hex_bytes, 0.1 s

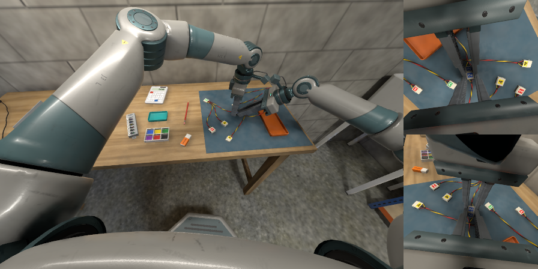R 192 449 492, -65 71 27, 38 0 92, 20. L 162 456 504, 0 100 0, -39 0 -92, 24. Base. Camera 1313, 0 79 62, 100 0 0

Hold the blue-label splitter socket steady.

800800800800800800FFF800800800800800800FF7800800800
